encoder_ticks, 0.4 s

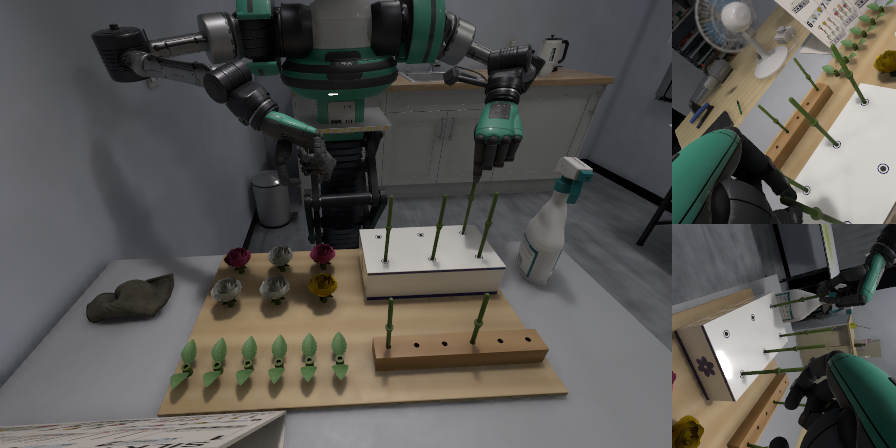R joints 81 66 -88 121 95 -38 -65, 448 -104 1023, 53 11 -84, -20 98 1, 15, tips 17 26 106, 18 67 107, 7 44 74, -10 40 66, -22 39 60. L joints 6 69 -8 132 61 -63 15, 414 232 1009, 5 -1 -100, -88 47 -5, 0, tips 15 -37 125, 17 -54 126, 6 -44 66, -10 -42 59, -22 -40 53. Torso joints 331. Base. Camera 961 -97 1272, -84 6 -54, 9 100 -3
2975,2800,1046,3420,3134,1612,1311,15,17,26,106,18,67,107,7,44,74,-10,40,66,-22,39,60,2121,2830,1958,3544,2741,1333,2221,0,15,-37,125,17,-54,126,6,-44,66,-10,-42,59,-22,-40,53,331,0,0,2048

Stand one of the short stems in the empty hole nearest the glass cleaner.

2975,2800,1046,3420,3134,1612,1311,15,17,25,106,18,68,107,7,44,74,-10,40,65,-21,39,60,2114,2826,1953,3541,2732,1341,2219,0,16,-42,123,17,-49,124,7,-44,66,-10,-42,59,-21,-41,53,331,0,0,2048
